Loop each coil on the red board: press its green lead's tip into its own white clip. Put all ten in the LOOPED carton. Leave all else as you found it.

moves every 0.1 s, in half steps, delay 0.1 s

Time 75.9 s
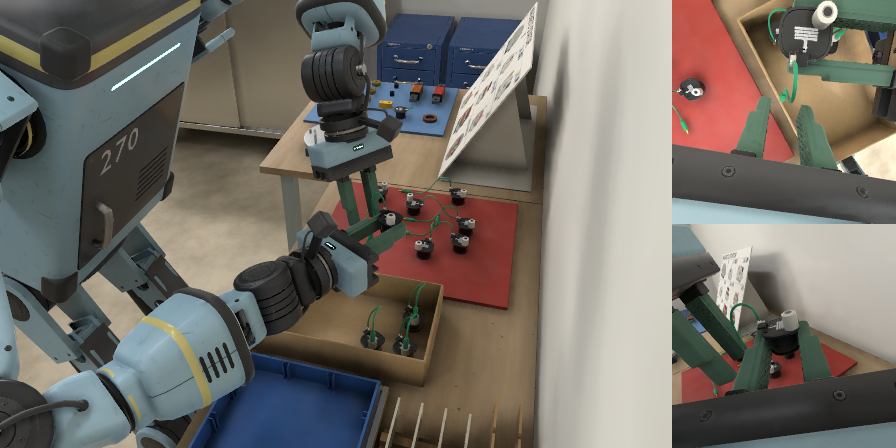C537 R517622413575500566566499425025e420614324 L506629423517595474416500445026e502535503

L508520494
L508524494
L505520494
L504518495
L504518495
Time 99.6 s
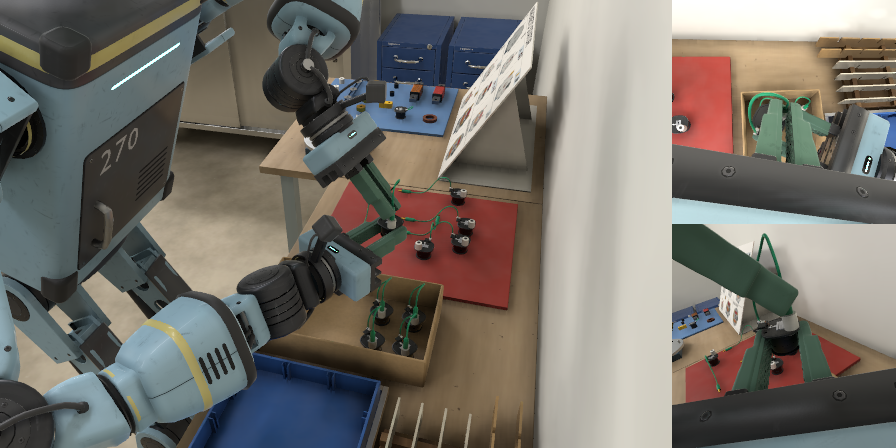C537 R517622412573501568568501427025e420615324 L515614408556574464446500416006e499534493

L498484501
L498488501
hold
hold
R499508498500500503518
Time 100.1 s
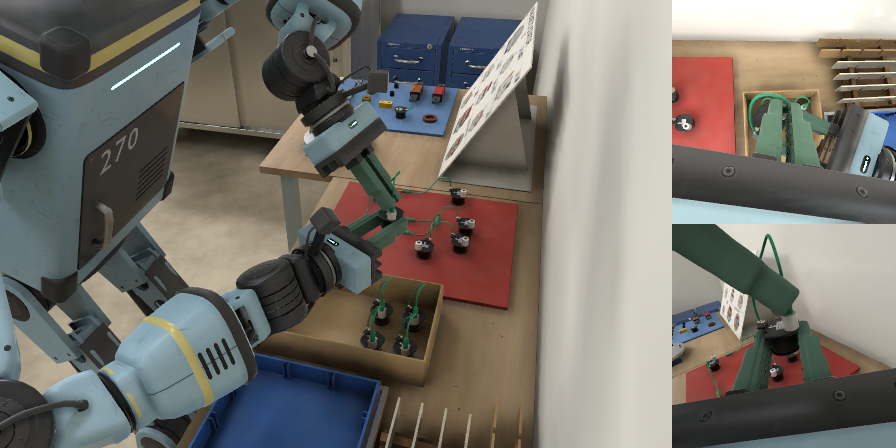C537 R517620413573499568568499427025e420615324 L515612408555576465446500416006e499533494

hold
hold
R500506500
R499504498500500500500
R487502487
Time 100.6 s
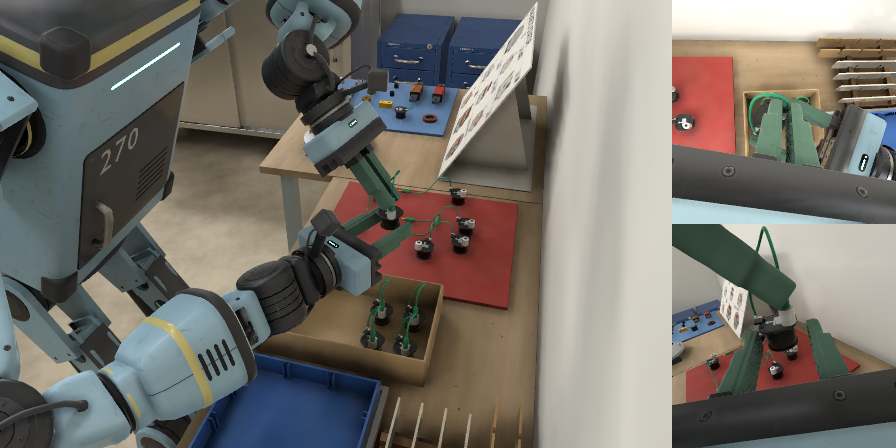C537 R517621412573500568568499427043e420615324 L515611408555576465446500416006e499532494

R471502472
R454500450
R443502433 L497502500
R444504417e388532498 L488510491e495498484
R449504408501502502500e394524503 L478520484500502500500
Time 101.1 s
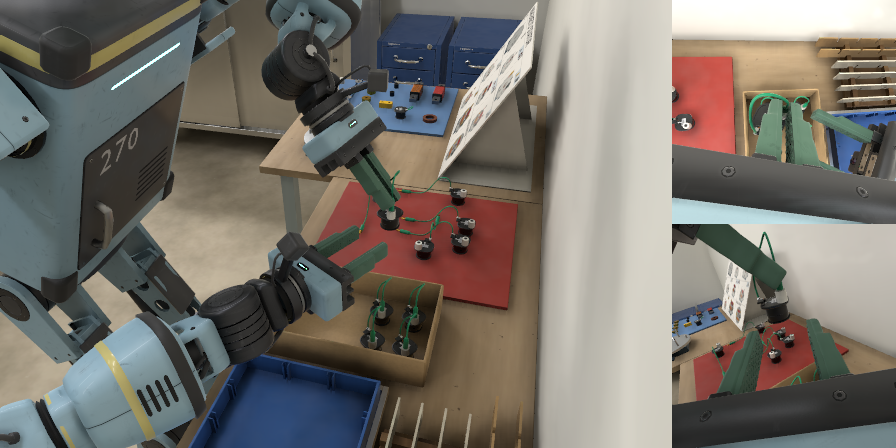C537 R505622398573501568568499427043e398621322 L514612408555576465446500416006e499532493

R454502407e405514505 L460534475500504500500
R457504412e418506505 L443550466500506500500
R467504427502500499500e440498504 L433562456499508498500
R475502448 L429572454499508498500
R488500471 L445588462500506500500e494564426
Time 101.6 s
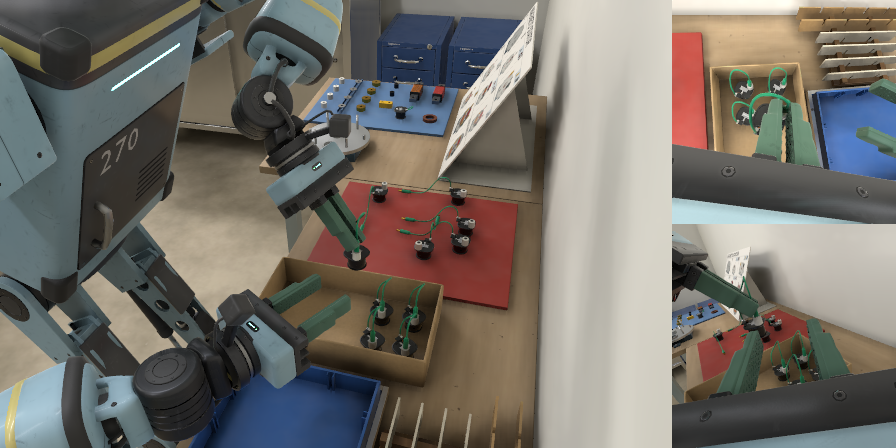C537 R494622377574500568568500426043e379621322 L498627398553575461441500419006e497541477

Re494502502 L466600473500504500500e498574441
L486598485e511586469
L501590494e517594487
R500498500 L506566498e517576502
L504546499e515564509
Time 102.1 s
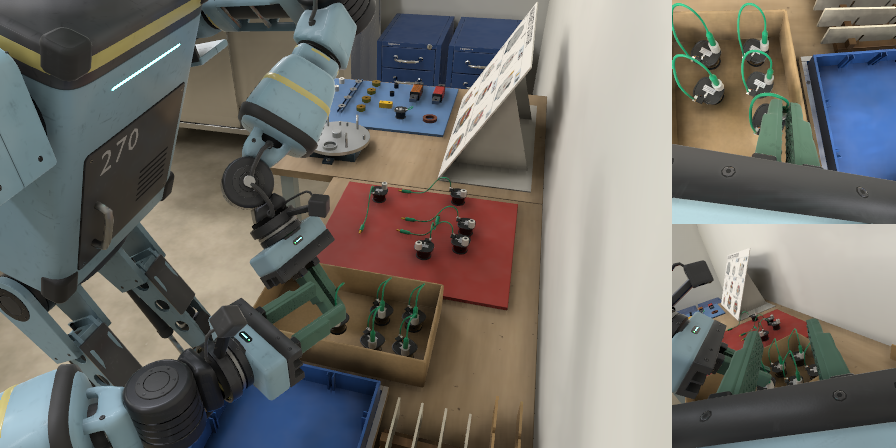C537 R494622376574500568568500426043e378621323 L495651394552576461440500420006e499564468

L503530500e509542508
L500528500500500500510
L500516500
L500506500
hold
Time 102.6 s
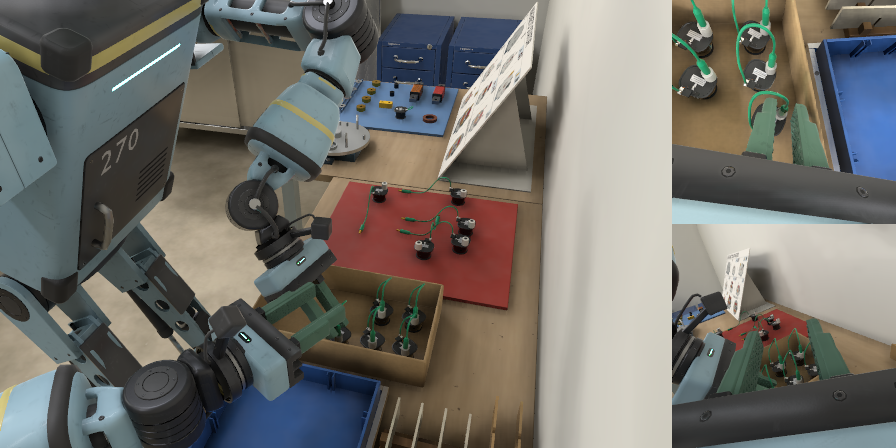C537 R494622375574500568568500426043e378621323 L495656394552575460440500420016e500570469

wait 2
L489486509
L479470516
L473456524
L470448530500496503525e501460512
L485448539502482506500e502456516
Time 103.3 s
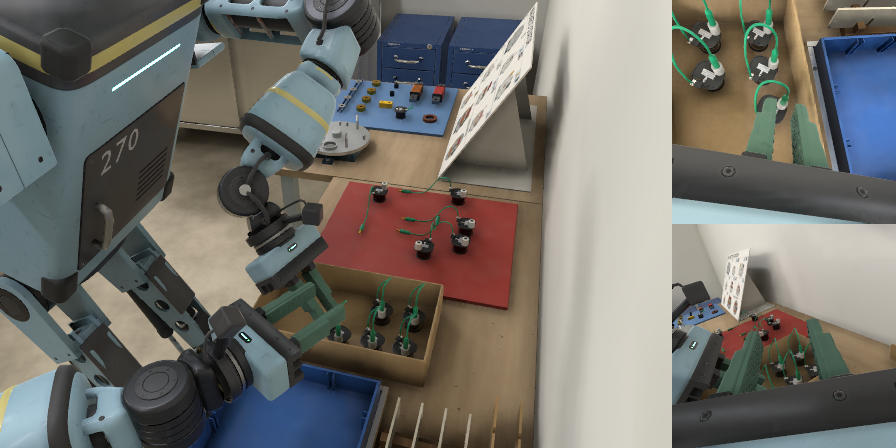C537 R494622375574500568568500426043e378621323 L490649398552575460440500420017e501564471

L503454550504466512500e507466525
L517468571502454519500e518480547
L526480589499446521500e526492563
L530492601496442524500e529504576
L529502604491442525500e529510594
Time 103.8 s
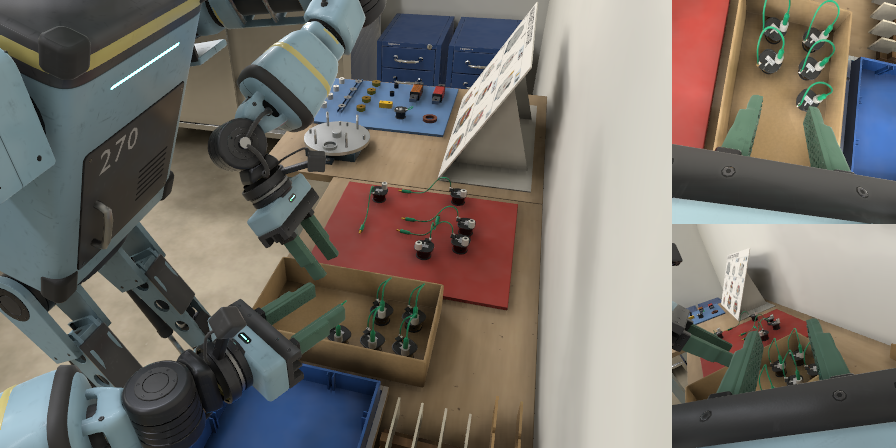C537 R494622375574500568568500426043e378621323 L493640416552584481475494403041e506559485

L529504604490442523500e525510602
L532506604490444523500e517510608
L531508605491444525500e510512611
L529504604490444523500e502510620
L528504602490444523500e492512620
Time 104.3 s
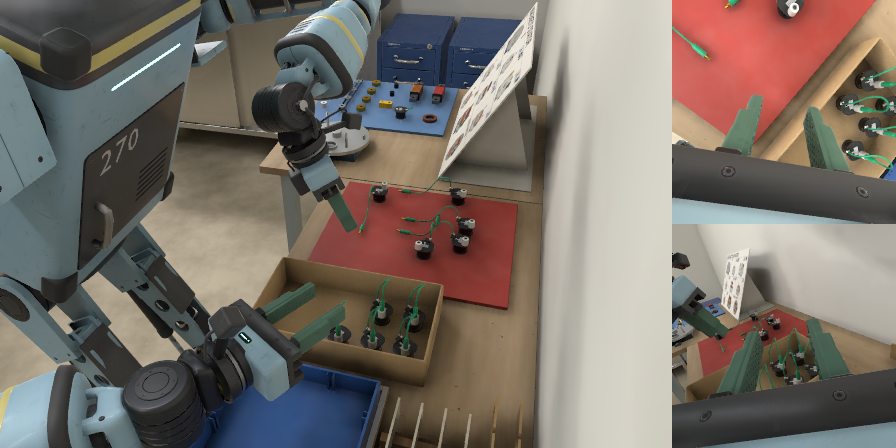C537 R494622375574500568568500426043e378621323 L502641445537593498531485406041e511562516

L528504602491444525500e481512623
L528504602493444523500e472512618
L531506602492444522500e462514615
L530506601492446522500e455512608
L529508599492448522500e449514600
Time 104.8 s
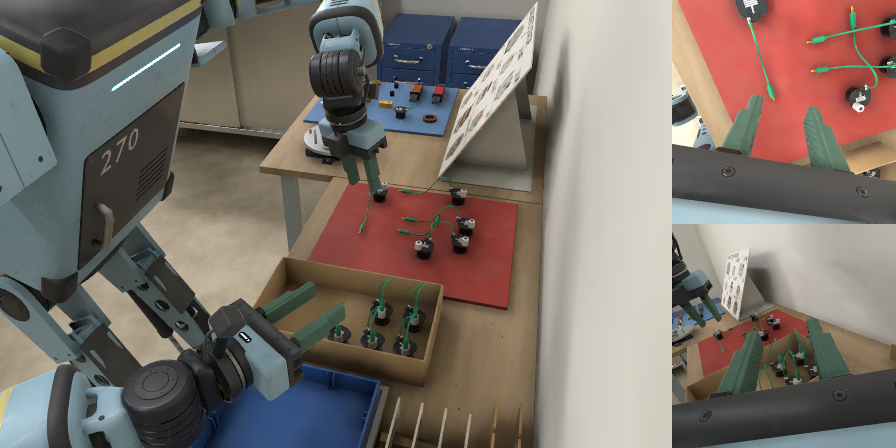C537 R494622375574500568568500426043e378621323 L511642476513599503580491441041e502566548

L524518587492454519500e451518583
L519532571494462515500e461522558
L513540546497476510500e479520529
L507540522499490506500
R500502500 L503526508
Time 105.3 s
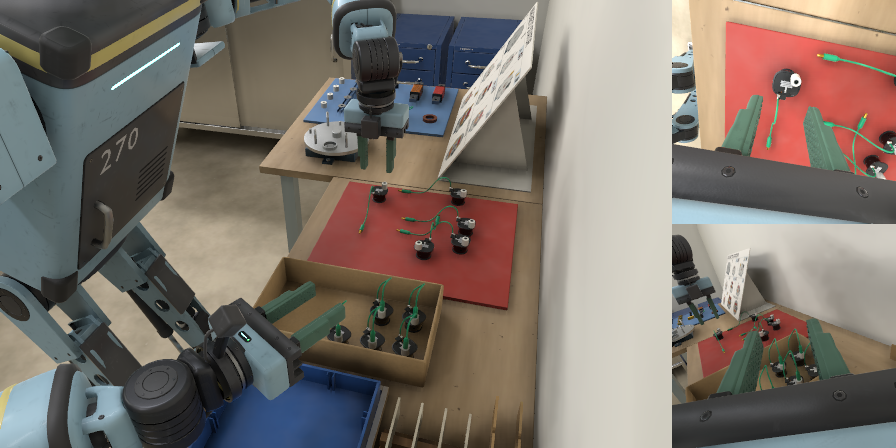C537 R494622376574500568568500426043e378621323 L515649491500600500594500467041e494571562

hold
L500500500
hold
L500502500
L502514499499498498500
L503528498499496498500
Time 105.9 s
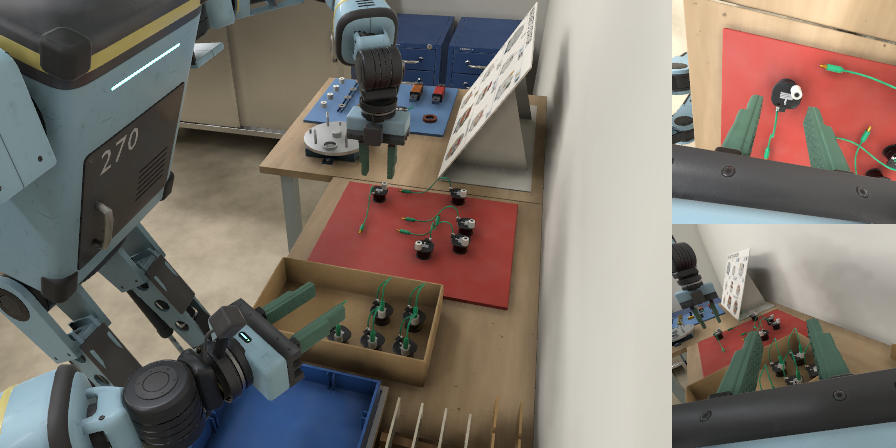C537 R494622376574500568568500426043e378621323 L515652492500600500594500467041e494572562

L504534499
L502536499
L502534499
L500532500500500500460
L500520500
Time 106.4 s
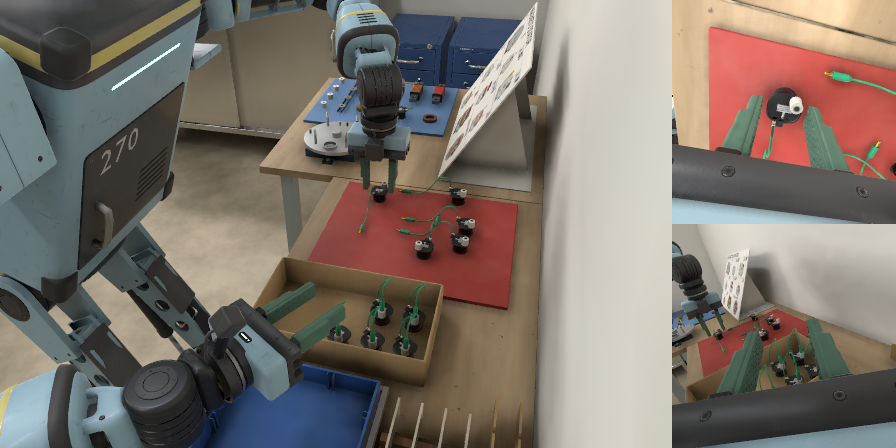C537 R494622376574500568568500426043e378621323 L516662491500600499595500469041e495576560

hold
hold
hold
hold
L500496500
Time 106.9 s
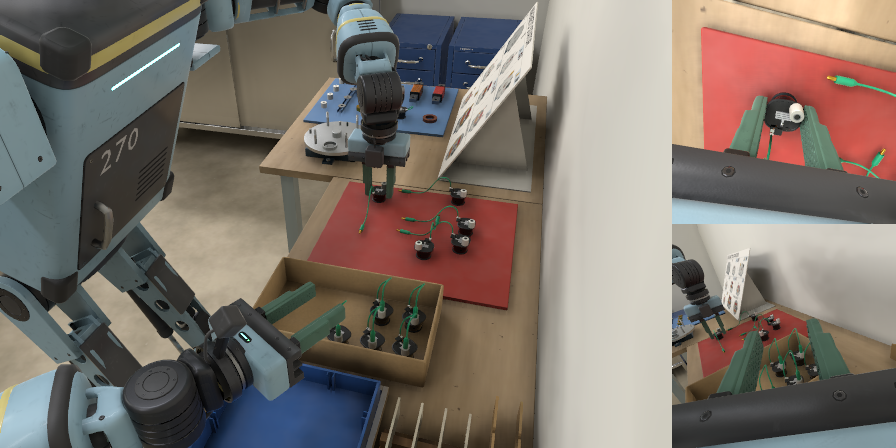C537 R494622376574500568568500426043e378621323 L516663491500600499595500469032e495577560

L500480500e500486500
L500458500
L499432498
L499412496
L499406486500510500500
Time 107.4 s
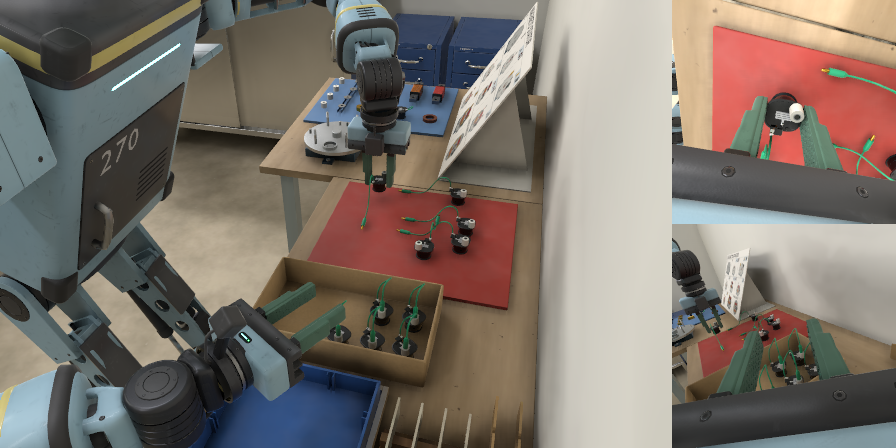C537 R494622376574500568568500426043e378621323 L516652491501600499595499469032e493571562

L500414470501522502500e509460485
L499432443503542500500e528462458
L499452420502558499500e541472433
L499470407500568500500e544478420
L501478403500572500500
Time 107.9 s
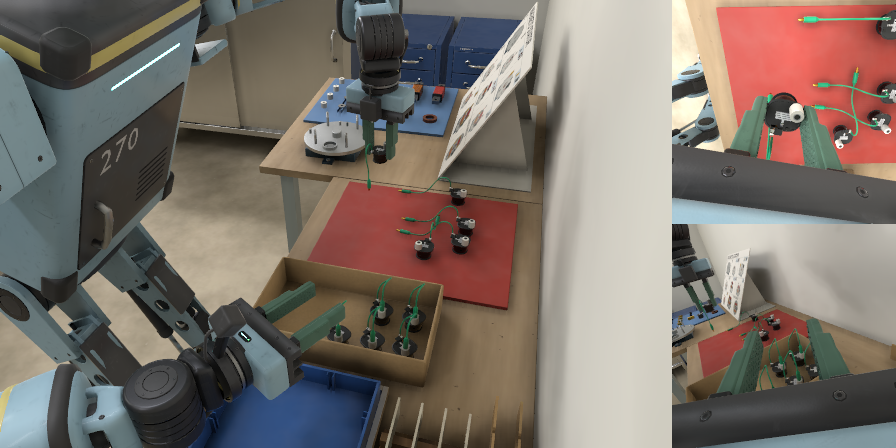C537 R494622376574500568568500426043e378621323 L516633477501600500578500437032e501562549

L500480402500574500500
L497484401500574500500
L499484400500572500500
R501500502 L500482402500572500500e520492409
R509500518 L501482403500574500500e514488406
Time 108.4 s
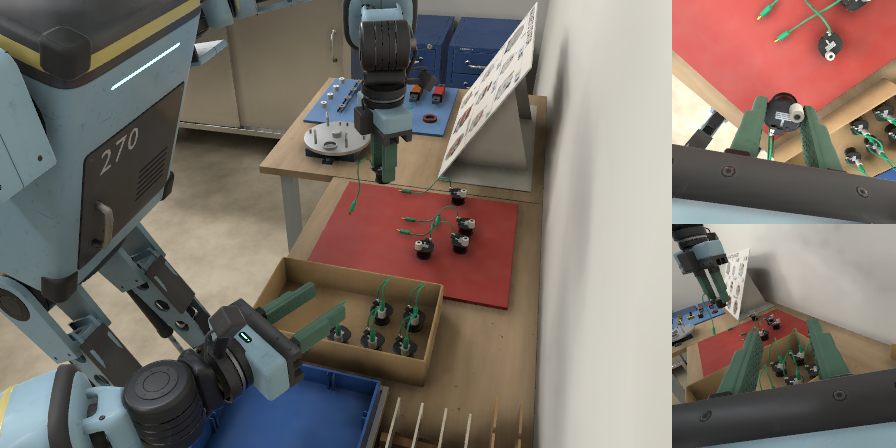C537 R494622376574500568568500426043e378621323 L515628450500600501519501402032e509560524

R518498537 L500482402499574498500
R529496561 L498482403499574498500
R540498581 L499484404500572500500
R544496590499500498500 L500484412500568500500
R542496587 L500486422499560498500
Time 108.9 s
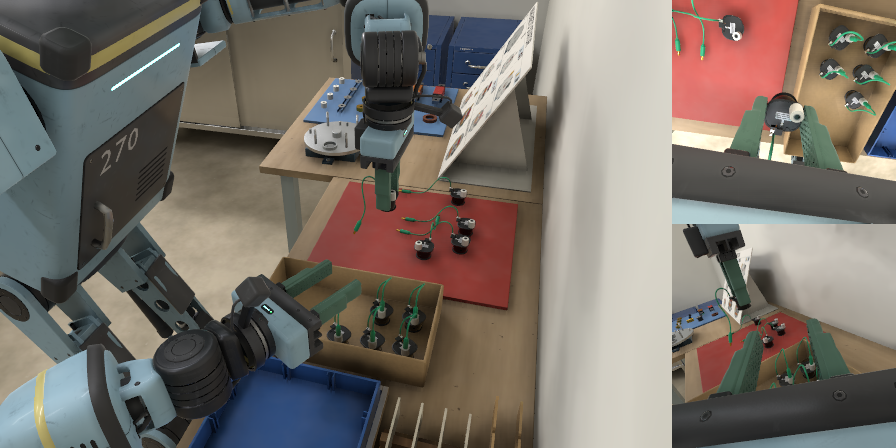C537 R501622391574500568568500426043e393623323 L515623424500600500452500412032e510561498

R531498570 L499488440499546498500
R522498548 L500492457500534500500e490496457
R512500526 L500496477500518500500
hold
hold
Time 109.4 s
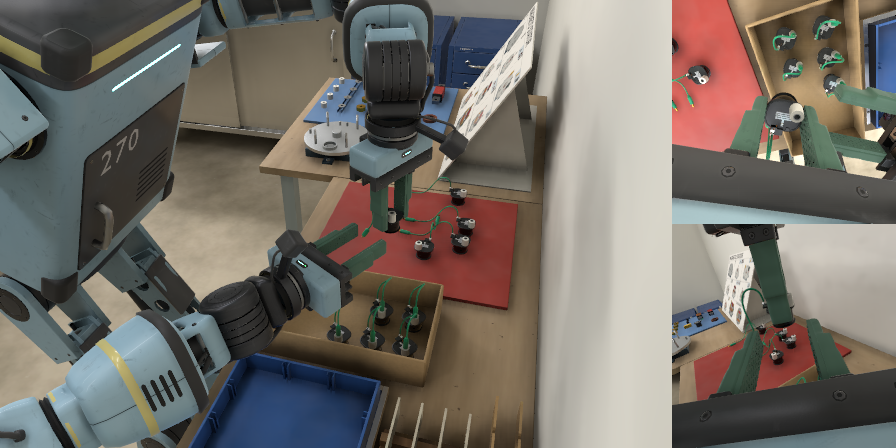C537 R508621404574500567567500426043e406618321 L514621411500600500426500432032e508561488

hold
hold
R513500510
R527500522497498500500
R533498530
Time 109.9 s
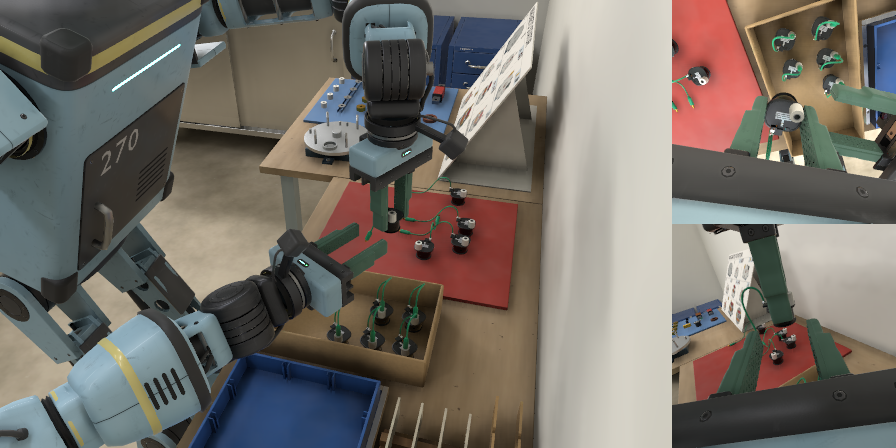C537 R510621406574500568568499426043e410617322 L514621411500600500427500432032e508561489

R534500532
R528500526
R519500518
R510500507
R504500502
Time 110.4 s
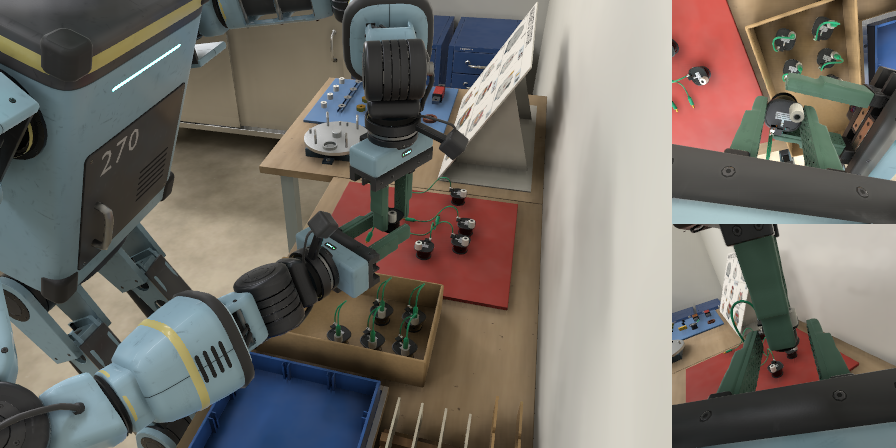C537 R517621413573500568568499427043e420614324 L515621411500600500427500432032e508561489

hold
R498500501500500500460
R500500500500500500460
R500500500500500500466
hold
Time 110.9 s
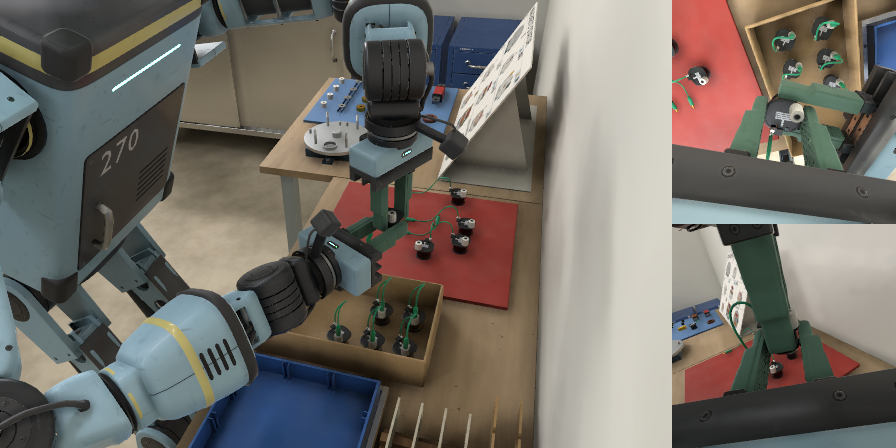C537 R517621413573500568568499427025e420614324 L515621411500600500427500432032e508561489

hold
hold
L498500501500500500513
hold
hold
hold
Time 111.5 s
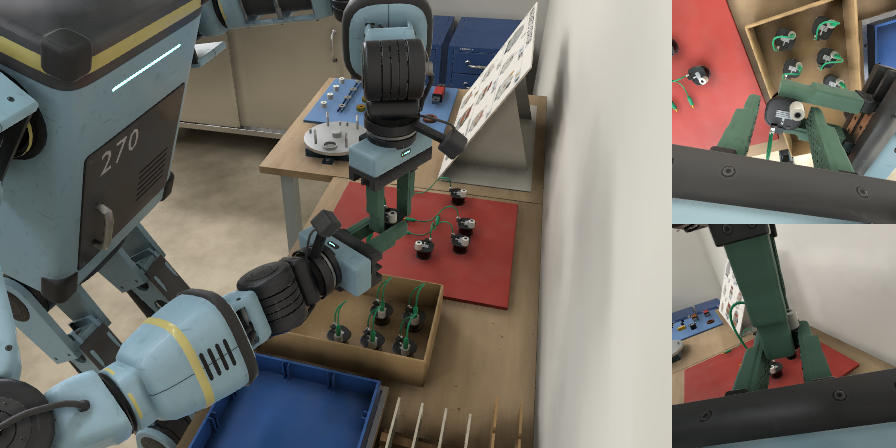C537 R517621413573500568568499427025e420614324 L514621411500600500427500432045e508561489

L500490500
L500472503
L491464512498502497500
L477472526491506492500
L468488540485508487500
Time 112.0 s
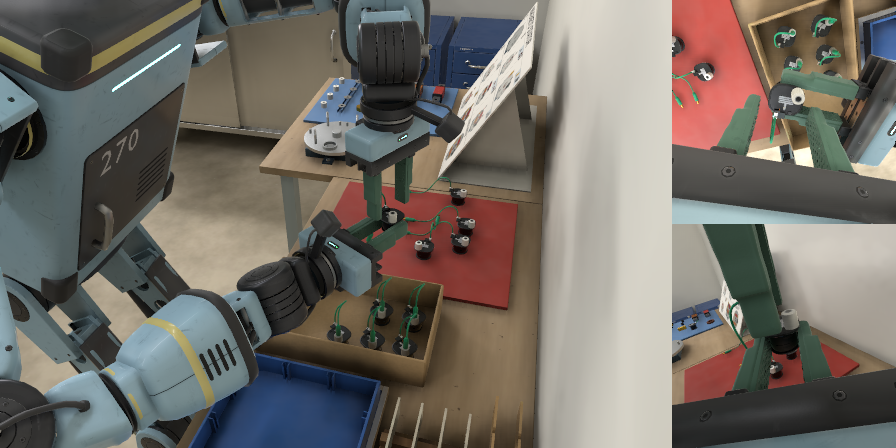C537 R517621413573500568568499427025e420614324 L512615414503600497425500433045e508557494

L462504549481510485500
R500500500 L467526543479512483481
L484550525481510485500e506520554
L497560510484508489500e505528536
L504554502488506491500e503526518
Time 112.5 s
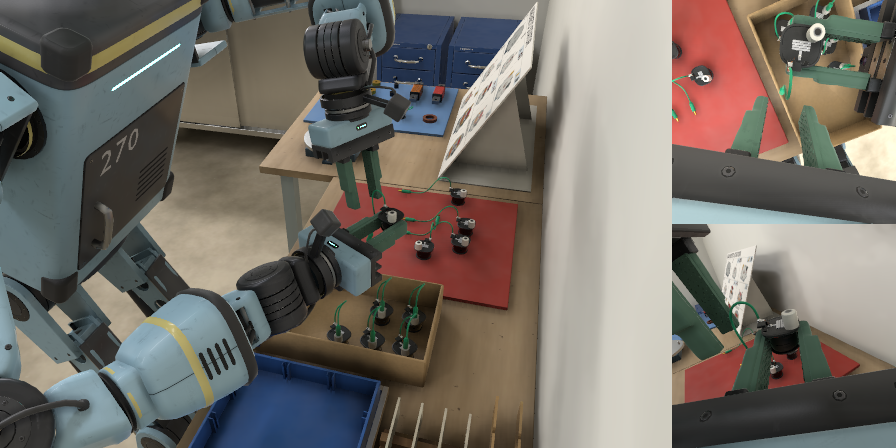C537 R517621413573500568568499427025e420614324 L506625423517596477419500441026e510560511

L504536499494504495500e503522510
L500516500
hold
hold
hold
L503510498
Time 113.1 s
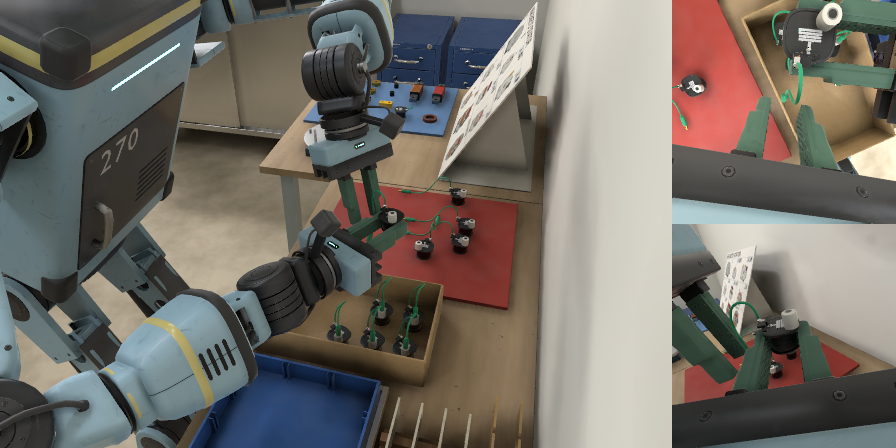C537 R517621413573500568568499427025e420614324 L507628423518595475419500442026e511563512

L505518494499502498500
L505522494
L505520494
L502518493
L504516495
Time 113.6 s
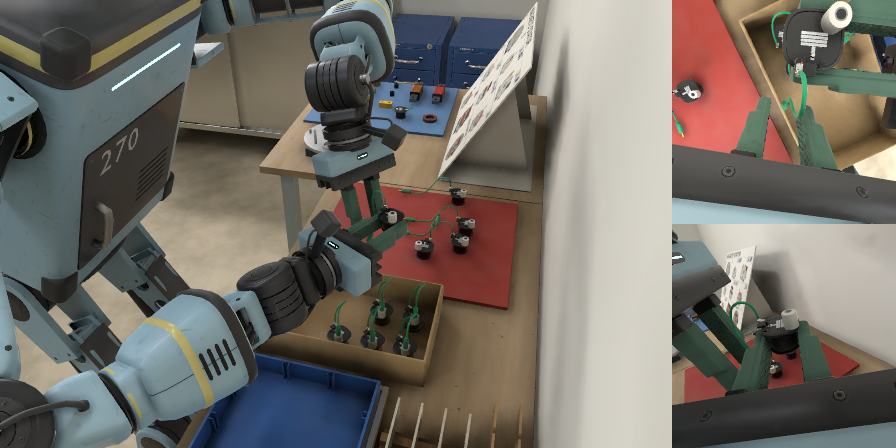C537 R517621413573500568568499427025e420614324 L508633421518595474418500443026e511567510

L503510498
hold
hold
L500500500502500499474
hold
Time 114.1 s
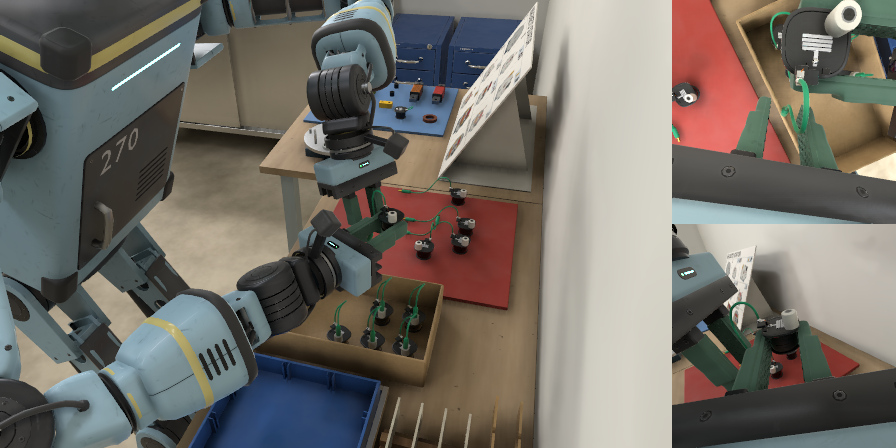C537 R517621413573500568568499427025e420614324 L508635421519595475418501443014e511568510

hold
hold
hold
hold
L499482498496494498500
L496460498492488493500
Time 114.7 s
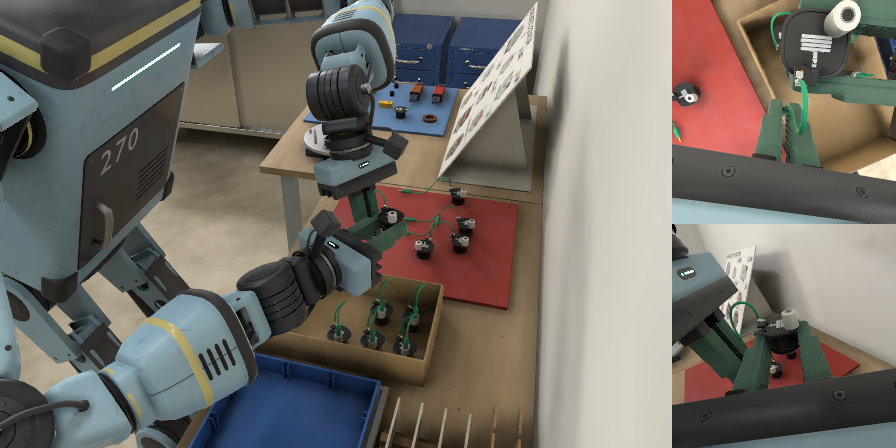C537 R517621413573500568568499427025e420614324 L508634421519595475418501442006e511567510

L494436495489484489500e496464505
L492422493486478485500e494452502
L494414492484476482500e491448495
L496414488484476482500
L508432478484476482500
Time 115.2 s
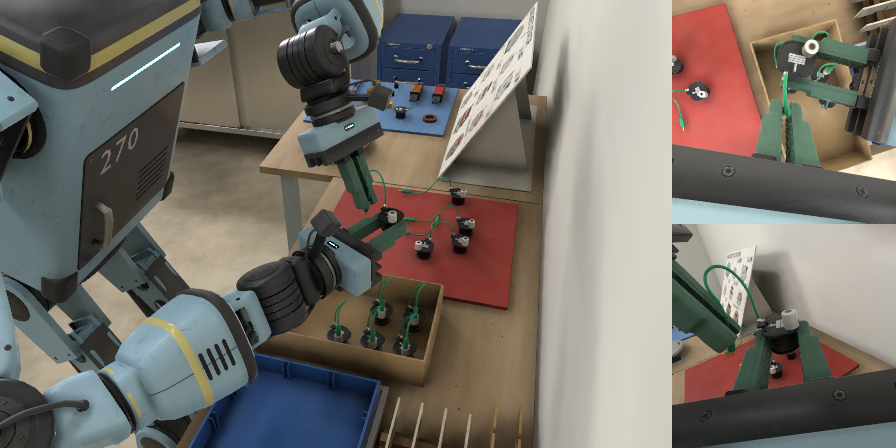C537 R517621413573500568568499427025e420614324 L507613419538587468433502426006e509555510

L523452464485476484500
L534478456487480487500
L536494455489484489500
L527508469494490492500
L515514483496496495500
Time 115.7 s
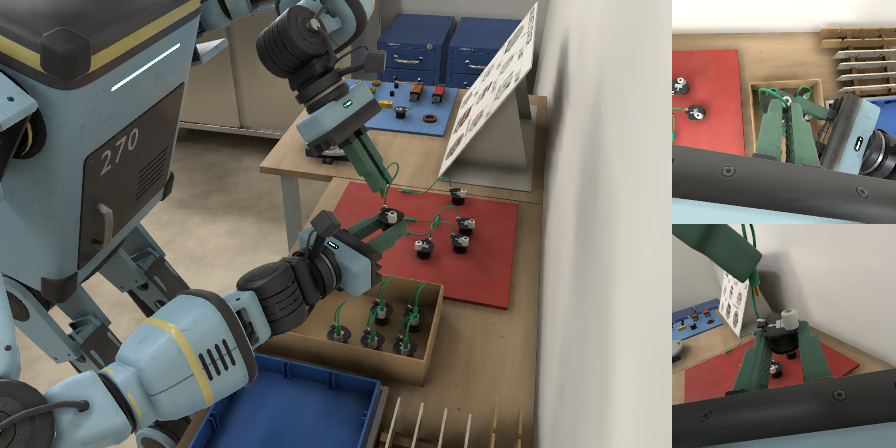C537 R517621413573500568568499427025e420614324 L514607409553578467446501416006e509554500

L506512495
hold
L500500500500500500500
L499500498
hold
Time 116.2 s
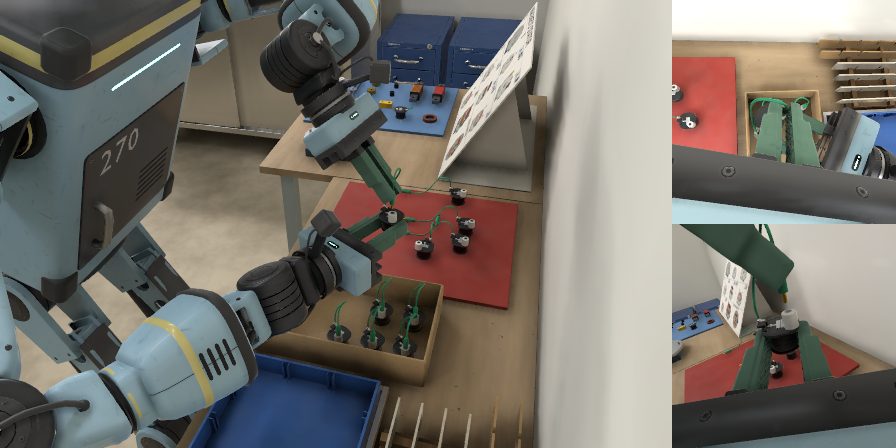C537 R517621413573500568568499427025e420614324 L515609408554577466447500415006e509555500

L500506500502500499500
L500510500e498496494
L500512500500500497500
L500512500
L500520500
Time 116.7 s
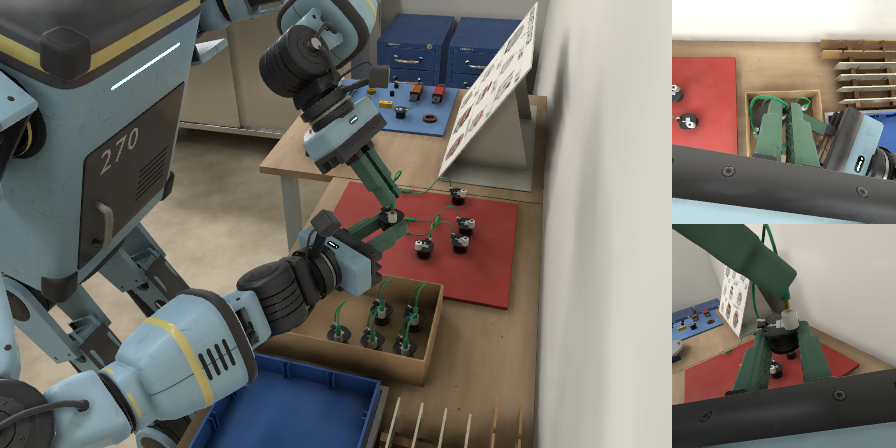C537 R517622413573501568568499427025e420615324 L515611408556576467447502415006e509556499

L500528500
L500536500
L501540502
L501536502
L500524503
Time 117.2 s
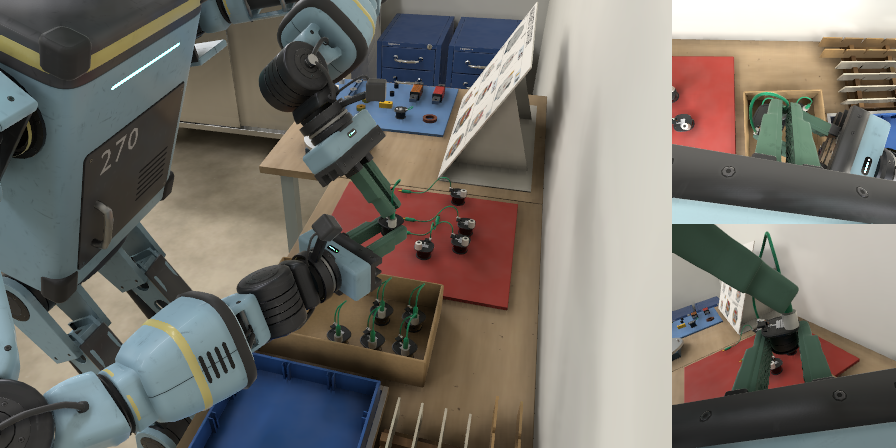C537 R517624412573502568568500427025e420615324 L515615408557575465447501415006e509559498

L500512503
L500500503
L500490503
L501484502e496484498
L500488500
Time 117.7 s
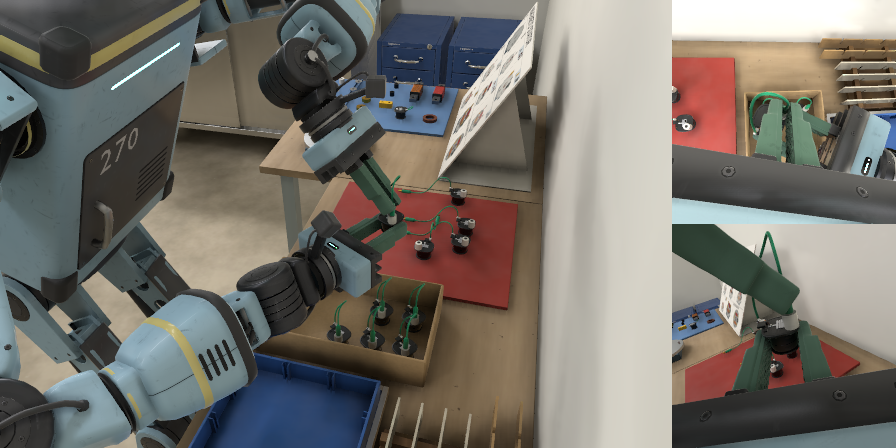C537 R517621413573500568568499427025e420614324 L515612408556575466447502415006e509556499

hold
hold
R499508498500500503518
hold
hold
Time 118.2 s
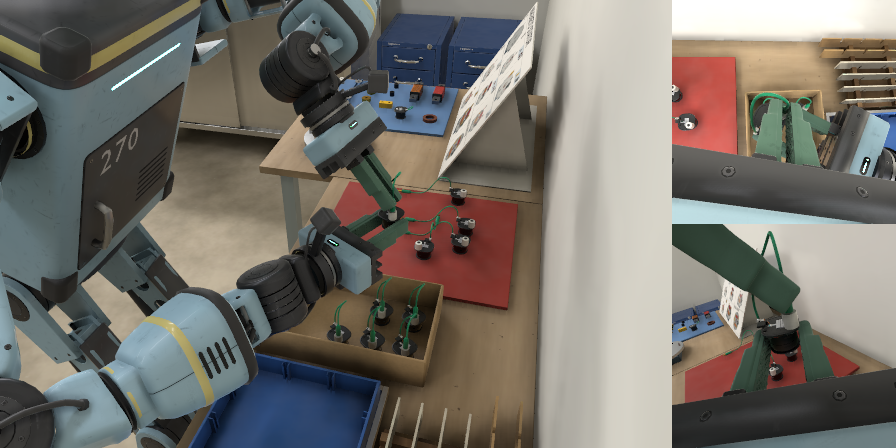C537 R517621413573500568568499427043e420614324 L515611408556576467447502415006e509556499

hold
R492504493
R480502480
R462502461
R448500442
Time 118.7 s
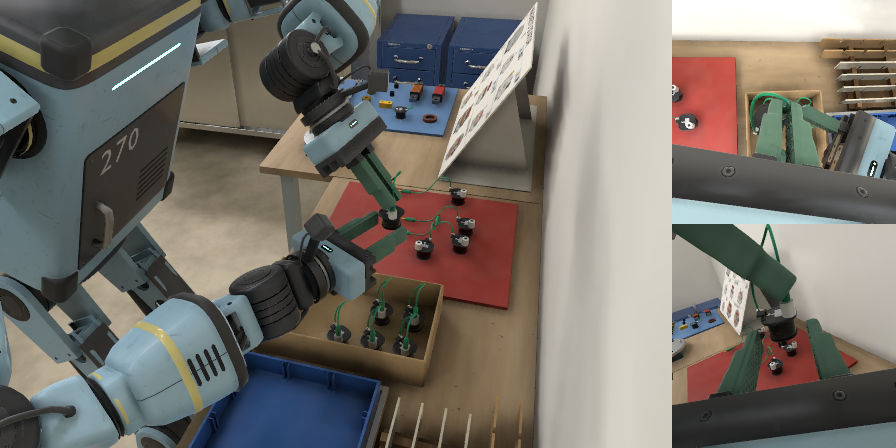C537 R512621406573501568568499427043e413616322 L515611408556576467447502415006e509556499

R441502424e390534494 L493506500
R445502409e386530500 L484518502500502500500
R448502404503500500500 L471534502500504500500
R454502407503502500500 L457548503498506501500
R462502418 L447566503498508501500
